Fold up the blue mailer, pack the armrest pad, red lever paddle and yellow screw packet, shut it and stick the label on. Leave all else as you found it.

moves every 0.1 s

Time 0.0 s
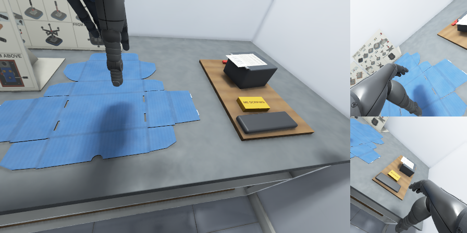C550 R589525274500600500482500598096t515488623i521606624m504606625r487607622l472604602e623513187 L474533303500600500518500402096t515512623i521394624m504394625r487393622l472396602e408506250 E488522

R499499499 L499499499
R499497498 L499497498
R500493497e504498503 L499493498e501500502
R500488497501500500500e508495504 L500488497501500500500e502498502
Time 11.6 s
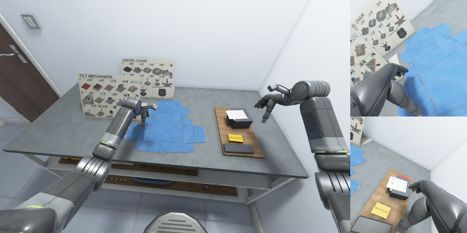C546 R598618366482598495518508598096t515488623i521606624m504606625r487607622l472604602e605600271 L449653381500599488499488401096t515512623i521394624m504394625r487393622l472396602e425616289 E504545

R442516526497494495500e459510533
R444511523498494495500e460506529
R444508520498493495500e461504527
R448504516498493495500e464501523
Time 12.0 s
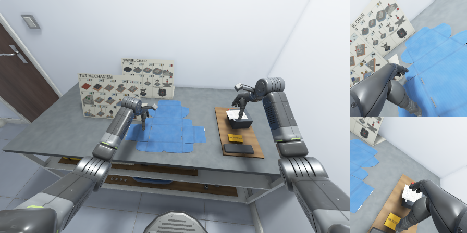C546 R575623375490599489509512599096t515488623i521606624m504606625r487607622l472604602e589603283 L450653381500599488499488401096t515512623i521394624m504394625r487393622l472396602e425616289 E504545

R453501513499494495500e467500519
R459499510500495496500e471498515
R465498507500496496500e475498512
R472497505500497496500e480497510
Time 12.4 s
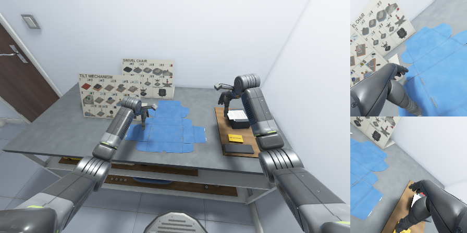C546 R559624380498599488503512599096t515488623i521606624m504606625r487607622l472604602e576603290 L450653381500599488499488401096t515512623i521394624m504394625r487393622l472396602e425616289 E504545

R478497504500497497500e484498508
R486498502
R494498500
R499498499
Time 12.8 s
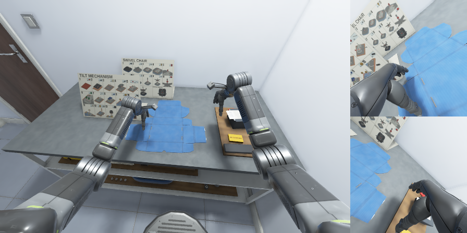C546 R554623381500599488501512599096t515488623i521606624m504606625r487607622l472604602e572602292 L450653381500599488499488401096t515512623i521394624m504394625r487393622l472396602e425616289 E504545

hold
R500499499
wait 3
R500498498
hold
hold
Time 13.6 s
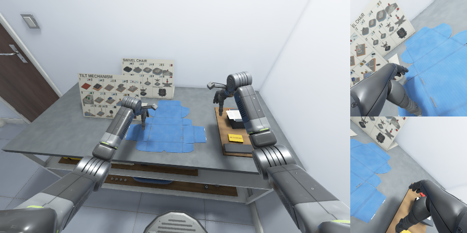C546 R553623380500599488501512599096t515488623i521606624m504606625r487607622l472604602e572602292 L450653381500599488499488401096t515512623i521394624m504394625r487393622l472396602e425616289 E504545

hold
B500503499
B500514497
R499498499 B501529495
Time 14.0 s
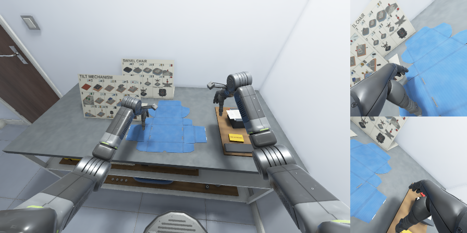C546 R553623380499599488501512599096t515488623i521606624m504606625r487607622l472604602e571602293 L448652381499599488499488401096t515512623i521394624m504394625r487393622l472396602e424616289 E504545

B502541492
B502546491
B502544492
B501535494
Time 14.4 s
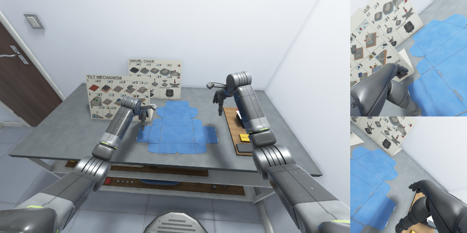C546 R554622380500599488501512599096t515488623i521606624m504606625r487607622l472604602e576602292 L450653381501599488499488401096t515512623i521394624m504394625r487393622l472396602e429616288 E504545

L507496499500500501500 B501521496
hold
hold
L503499498
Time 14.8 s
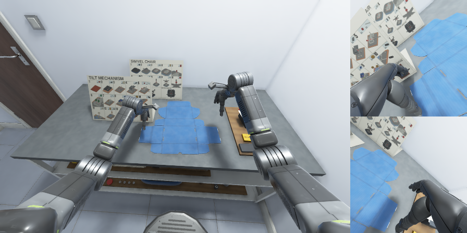C546 R554623380499599488501512599096t515488623i521606624m504606625r487607622l472604602e572602292 L450652381499599488499488401096t515512623i521394624m504394625r487393622l472396602e425616289 E504545

hold
hold
hold
hold
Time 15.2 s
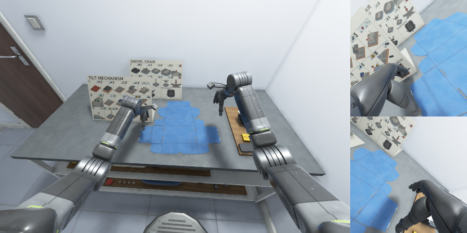C546 R554623380500599488501512599096t515488623i521606624m504606625r487607622l472604602e572602292 L450653381500599488500488401096t515512623i521394624m504394625r487393622l472396602e426616289 E504545

hold
hold
R501507499
R500517499 L501498499
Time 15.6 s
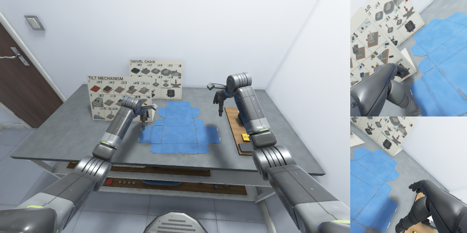C546 R554625381500599488501512599096t515488623i521606624m504606625r487607622l472604602e572602292 L449653381500599488500488401096t515512623i521394624m504394625r487393622l472396602e425616289 E504545

R500532498 L502498498
R501543498 L502498498
R501549498
R501548499 L501499499
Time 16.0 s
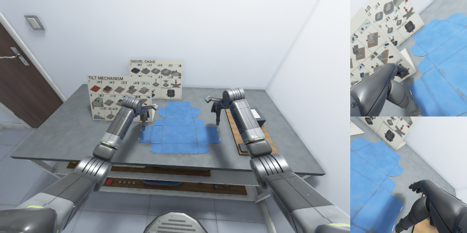C546 R554644380500599487501513599096t515488623i521606624m504606625r487607622l472604602e571608288 L450652381500599488500488401096t515512623i521394624m504394625r487393622l472396602e425616289 E504545

R501537499
R501523498
R500509499
R500503499
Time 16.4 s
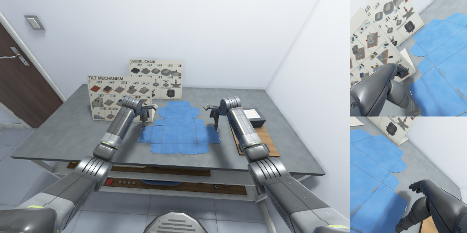C546 R554653380500599488501512599096t515488623i521606624m504606625r487607622l472604602e570611286 L450653381500599488500488401096t515512623i521394624m504394625r487393622l472396602e426616289 E504545

hold
hold
R500505498 L500505499
R500512498 L500512498
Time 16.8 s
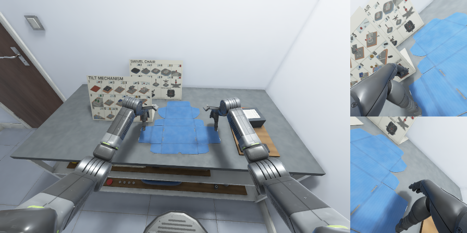C546 R554654380500599488501512599096t515488623i521606624m504606625r487607622l472604602e570612285 L450653381500599488500488401096t515512623i521394624m504394625r487393622l472396602e426616289 E504545

R499522497500499500500 L499522497
R499527497 L499527497
R499526496 L499527496
R499521497 L500522496
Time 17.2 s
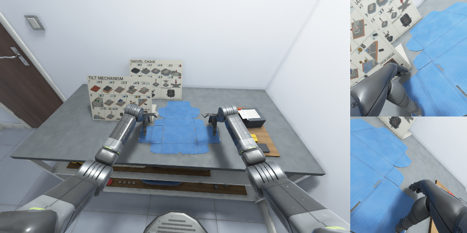C546 R554665379500599488500512599096t515488623i521606624m504606625r487607622l472604602e568614284 L450665380500599488500488401096t515512623i521394624m504394625r487393622l472396602e427618286 E504545

R500514498 L500514498
R500508498 L500507498
L500503498
L500500499
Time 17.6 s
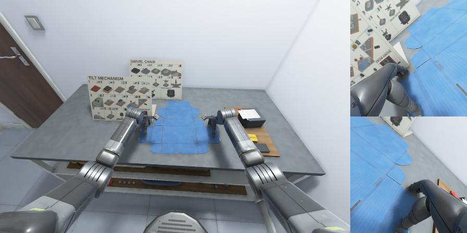C546 R554669379500599488500512599096t515488623i521606624m504607625r487607622l472604602e567614283 L450669379500599488500488401096t515512623i521394624m504394625r487393622l472396602e427619286 E504545

hold
hold
R500500494 L500500495
R500500488 L500499489
R500500480 L500499480
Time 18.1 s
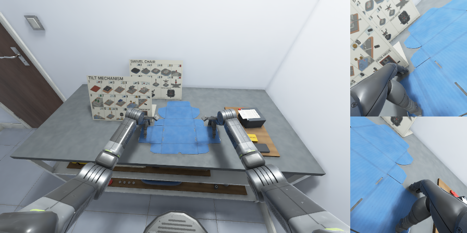C546 R554669377500599488500512599096t515488623i521606624m504608625r487607622l472604602e568616281 L450669377500599488500488401096t515512623i521394624m504392625r487393622l472396602e426621284 E504545

R500500475 L500499475
R501500472m500497501 L499499472
R501500471 L500499472
R501500469499501500500 L500499473
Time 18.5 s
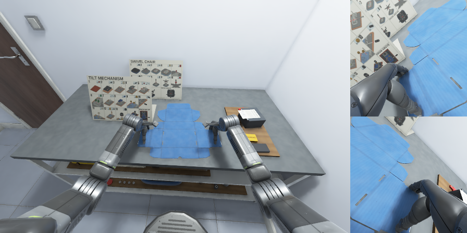C546 R554669367500599489500511599096t515488623i521606624m504607625r487607622l472604602e572623272 L450668367500599488500488401096t515512623i521394624m504393625r487393622l472396602e422626275 E504545

R500500468 L500499473499501500500
R500500467499501500500m500497501 L500499473499502500500
R501500467499502500500 L501500473500502500500m500501500
R501500467 L501500473
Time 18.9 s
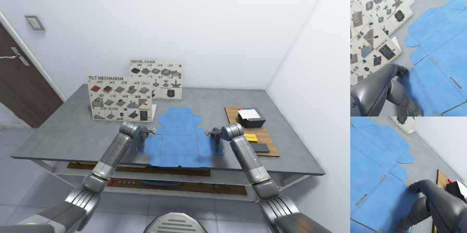C546 R554669354500599489502511599096t515488623i521606624m504607626r487607622l472604602e576628260 L450669356500599488498488401096t515512623i521394624m504393625r487393622l472396602e419630266 E504545

R501500467499501500500 L500499473500501500500
R500500467499502500500 L500499473499502500500
R501500467m500498500 L500500473
R501500467e511503474 L501500474500501500500
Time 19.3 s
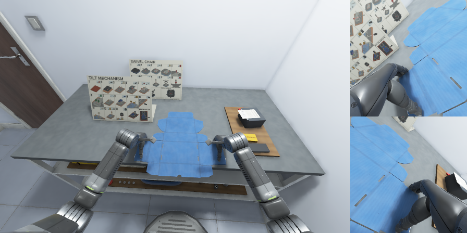C546 R554669340499599489504511599096t515488623i521606624m504606626r487607622l472604602e579631248 L450668345499599488496488401096t515512623i521394624m504393625r487393622l472396602e415632257 E504545

R500500469499501500500 L501500475500501500500
R500500475 L501500480
R500500483499501500500 L500499487499501500500m500501501
R500500492 L500499494
